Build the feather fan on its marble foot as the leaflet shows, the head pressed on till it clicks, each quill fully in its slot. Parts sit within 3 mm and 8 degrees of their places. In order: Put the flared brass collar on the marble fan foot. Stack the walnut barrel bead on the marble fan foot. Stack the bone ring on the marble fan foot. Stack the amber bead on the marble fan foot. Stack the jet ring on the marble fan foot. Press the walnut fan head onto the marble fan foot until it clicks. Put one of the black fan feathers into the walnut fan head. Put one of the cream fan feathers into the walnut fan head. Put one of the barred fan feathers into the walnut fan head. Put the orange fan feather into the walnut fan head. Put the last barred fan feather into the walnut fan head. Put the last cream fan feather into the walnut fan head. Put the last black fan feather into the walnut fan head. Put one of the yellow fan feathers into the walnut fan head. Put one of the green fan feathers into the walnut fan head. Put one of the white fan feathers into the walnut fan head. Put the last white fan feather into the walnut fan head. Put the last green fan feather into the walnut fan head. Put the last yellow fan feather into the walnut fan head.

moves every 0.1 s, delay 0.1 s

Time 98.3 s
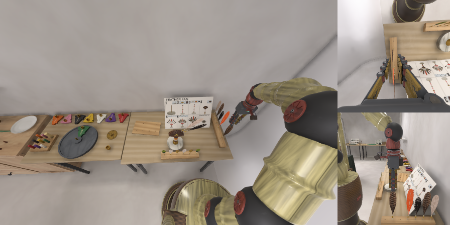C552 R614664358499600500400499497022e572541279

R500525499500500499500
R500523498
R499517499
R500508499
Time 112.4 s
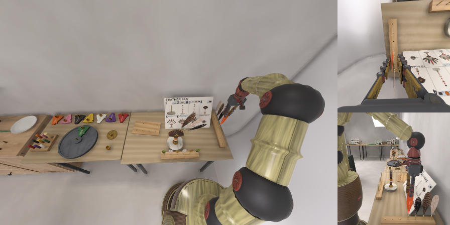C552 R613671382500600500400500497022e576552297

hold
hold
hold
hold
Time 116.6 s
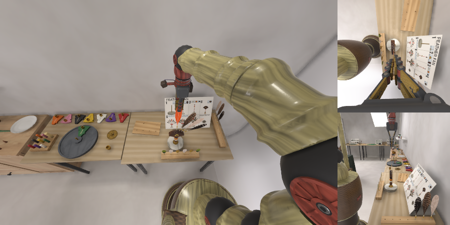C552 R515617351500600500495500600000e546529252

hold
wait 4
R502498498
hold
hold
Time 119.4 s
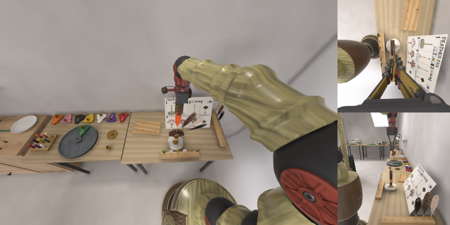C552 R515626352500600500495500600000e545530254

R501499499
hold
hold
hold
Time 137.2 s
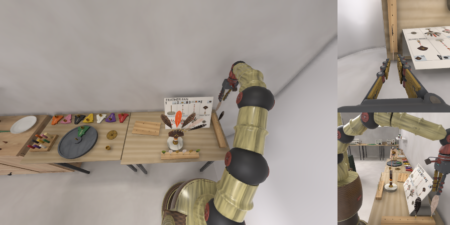C552 R613667419500600500400500497022e579574321

hold
R499498498
R498498498
hold
R499498499
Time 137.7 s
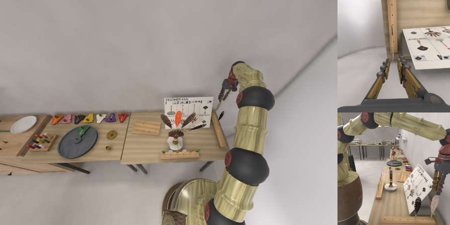C552 R612667419500600500400500497022e578573321

hold
hold
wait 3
R500506498
R500515499
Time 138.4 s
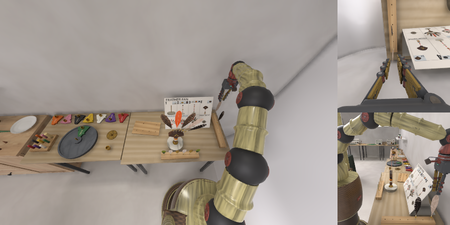C552 R612667419500600500400500498022e579574321

R500524499
R500526499
R499524498
R499517498
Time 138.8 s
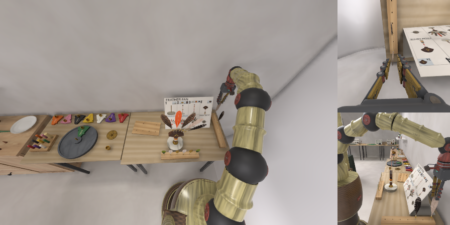C552 R612678419500600500400500498022e579578323

R499508498
hold
hold
R500498499
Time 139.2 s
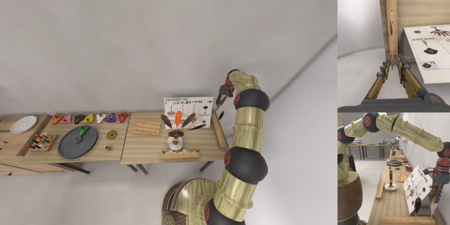C552 R612681419500600500400500498022e579578323

R500499499501499500478
hold
R500498498500500500500
hold
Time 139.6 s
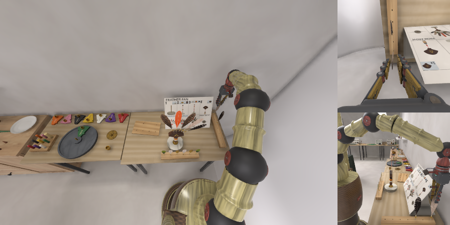C552 R612681419500600500400500497022e579578323

hold
hold
hold
hold
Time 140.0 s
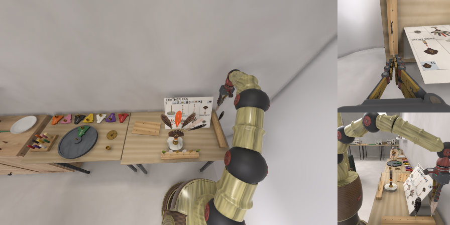C552 R612681419500600500400500497001e579578323

hold
hold
R499491499
R500484499
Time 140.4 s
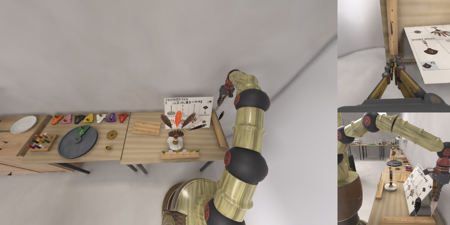C552 R612680419500600500400500497000e579578323

R500477499
R498476497500501499500
R489474489501505496500
R479474478501510493500
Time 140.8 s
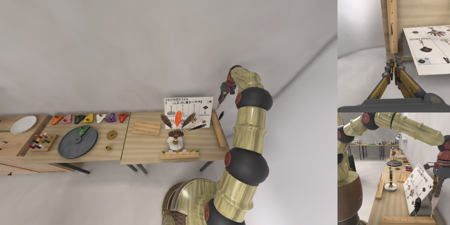C552 R610671417502600501400502500000e576572319

R470472469501514491500
R464473466500515490500
R461476466500515490500
R459479468501515490500
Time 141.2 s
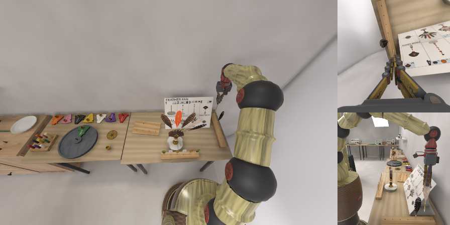C552 R597661405516599501403516521000e565556307

R457482471503514491500
R454484474504514493500
R451485477505513495500
R450487479505513496500
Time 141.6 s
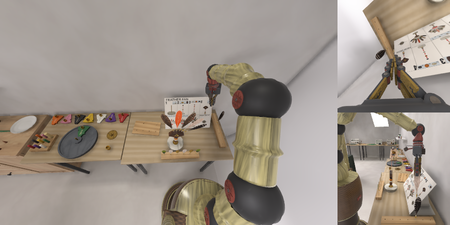C552 R578654394528596504412524541000e553546294

R449488480506513496500
R449489481507512497500
R449488482507512497500
R449488482507512498500
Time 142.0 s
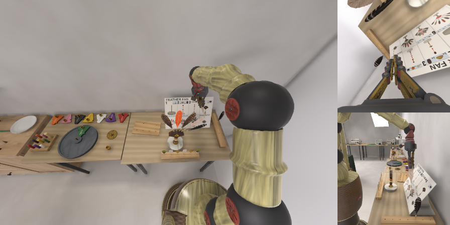C552 R556650387535593508422524558000e544542285

R449489482506512498500
R449490481506513498500
R449489481507513497500
R449489481507512497500
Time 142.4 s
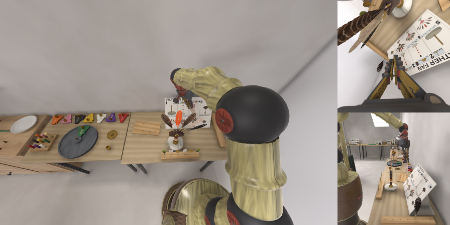C552 R534645380541591511435520574000e536541280

R449489481506512498500
R450489481506513498500
R450489481506513498500
R449490481507513498500
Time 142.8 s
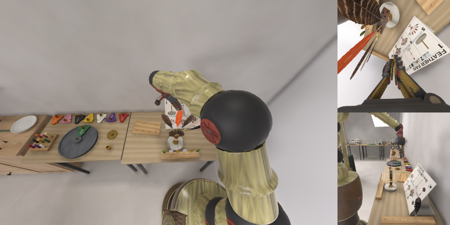C552 R513641372547588512451515586000e528541278

R449490480507513498500
R450489479506513498500
R451490478506513498500
R452491475506514498500
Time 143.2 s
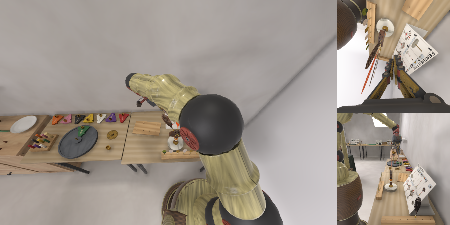C552 R491637364552585511468507594000e518544278

R456494471505515497500
R463497468505515497500
R476501471504513497500
R488503477502510498500
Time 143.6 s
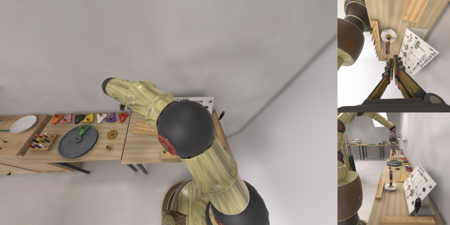C552 R476636352558581507488500599000e509547277

R499506486500507499500
R505507494
R505505498
hold
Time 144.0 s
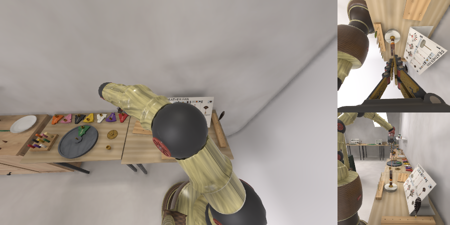C552 R475640349559581503494500600000e507548278

Re496499503
R501498498
hold
hold
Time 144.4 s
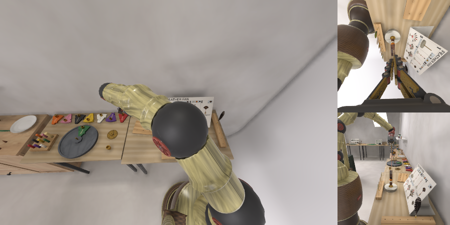C552 R475640349559581503494500600000e507548278

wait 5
R502499498
hold
R502498499
hold
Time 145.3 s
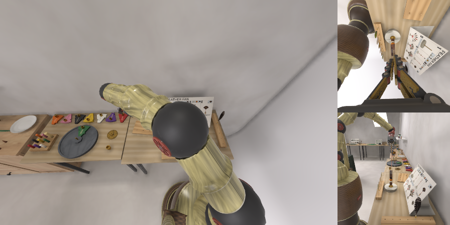C552 R476640349559581503494500600000e507547278

hold
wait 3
R503501499
R505503499
R505504499
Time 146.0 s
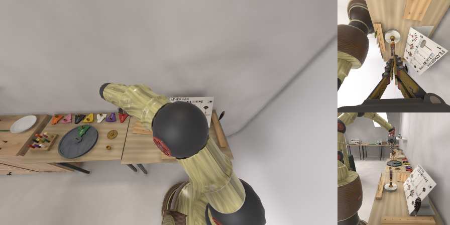C552 R476640349559581503494500600000e508548278

R505503499
R505503499
R505503499
hold
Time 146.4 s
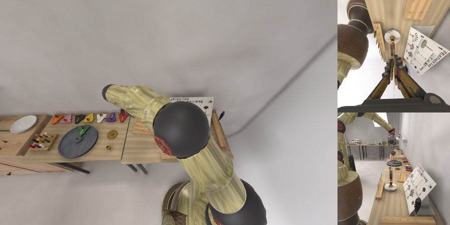C552 R478642349559581503494500600000e508548278

hold
hold
R505504498
R509509499
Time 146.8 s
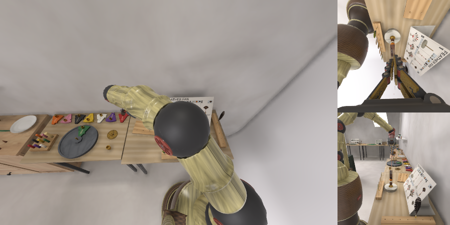C552 R479644349559581503494500600000e508548278

R509509499
R507506499
hold
R502500498500500500510
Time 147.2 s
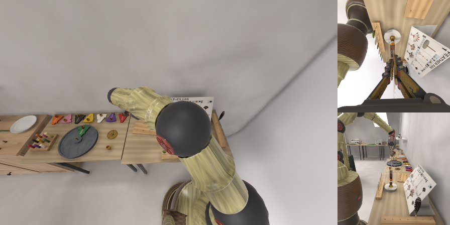C552 R481647349559581503494500600000e509548279

R501498499500500500508
R501498499
hold
hold
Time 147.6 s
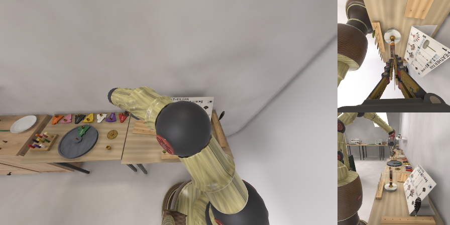C552 R481647349559581503494501600010e509548279

hold
hold
hold
R496491498
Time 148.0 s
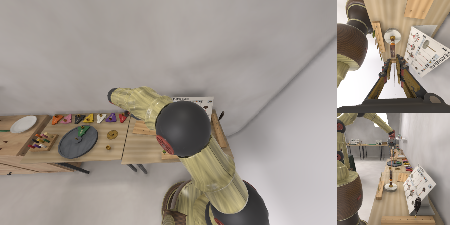C552 R481647349559581503494501600014e509548279

R490483498
R484475498
R483473498500500500508
R489474502499498501500
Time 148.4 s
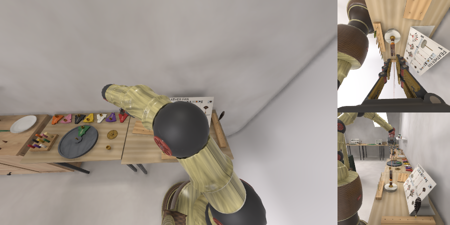C552 R475639349559581503494500600014e507547278

R498477507498495502500
R509480516496492504500
R518482524495489505500
R529488528495486505500
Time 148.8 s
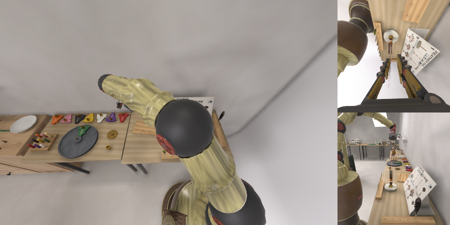C552 R477631356554584505483505598022e511545278

R539496529495485505500
R546503525494485505500
R550508520495485505500
R551512516495485506500
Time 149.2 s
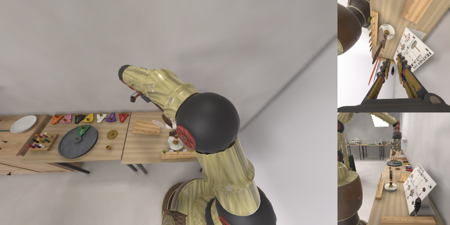C552 R495632367546588509461511592022e522541277

R552513513496486506500
R553512512496486505500
R553511512496486505500
R553511512496486505500
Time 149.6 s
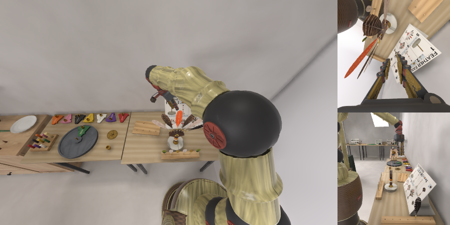C552 R517638373537592511442513581022e533538275

R553511512496486505500
R553511512496486504500
R553511511496486504500
R553512511496486504500
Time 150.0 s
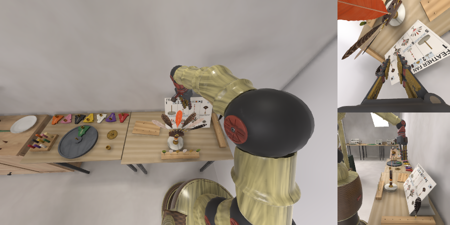C552 R538644379527596511426514566022e541538276

R553513510496486505500
R552514510496486504500
R552514510497486504500
R552514510497486504500
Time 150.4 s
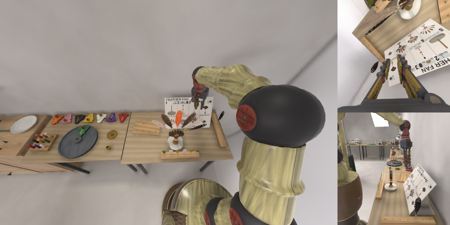C552 R560650384518598509414511549022e549539280

R553514510497485504500
R553515510497485503500
R553515509497486503500
R552515509497486503500
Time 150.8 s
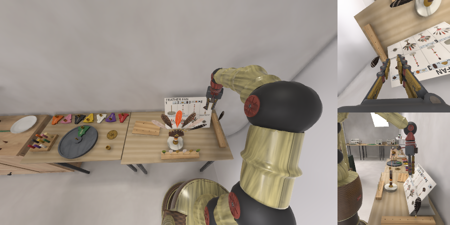C552 R582657388510599507405508529022e559544289

R552515509497486504500
R552516510497486504500
R551517509497486503500
R543518508497487503500
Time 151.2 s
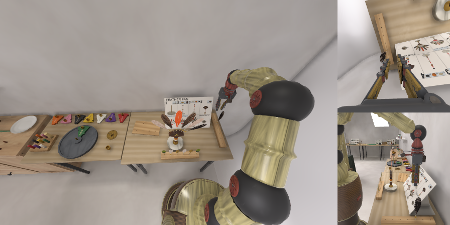C552 R603664393503600503400502509022e570552299

R534517505497489502500
R520513503499493501500
R509510501500497500500
R502504499
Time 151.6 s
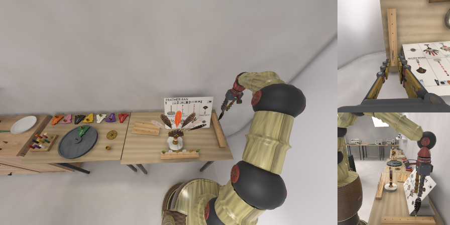C552 R613671394499600500400499497022e577558304

hold
hold
hold
R499499499500499500500
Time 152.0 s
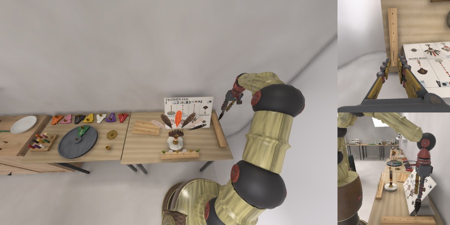C552 R613672394500600500400500498022e577558305

hold
R500498499500500500500
R500498499
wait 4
R498498499
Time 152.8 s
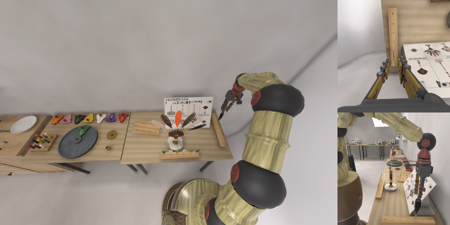C552 R613672394500600500400500497022e577558305

hold
hold
hold
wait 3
R499507499
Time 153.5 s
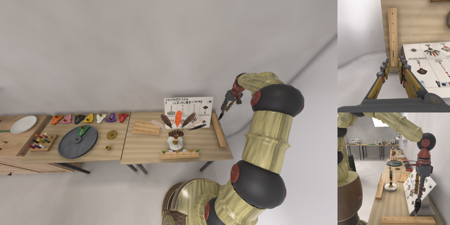C552 R613672394500600500400500497022e577558305

R499516499
R499524499
R500525500
R500523498
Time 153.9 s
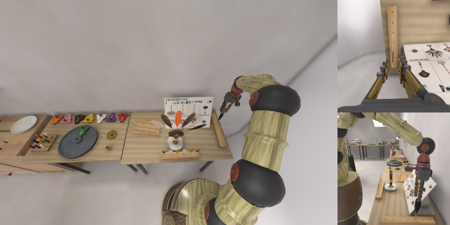C552 R613679395500600500400500497022e578562308

R500517498
R500508498
R499501499
R499498499
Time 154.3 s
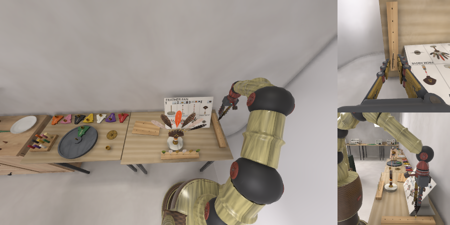C552 R613686394500600500400500497022e578564309

R499498499500501500478
hold
R500498499500500500500
hold
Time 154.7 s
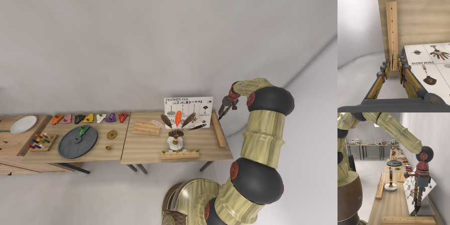C552 R613686394500600500400500498020e578564309

R500498499
hold
hold
hold
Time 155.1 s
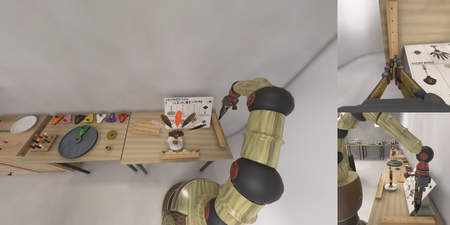C552 R613686394500600500400500498001e578564309

hold
hold
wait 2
R500491499
R500484499
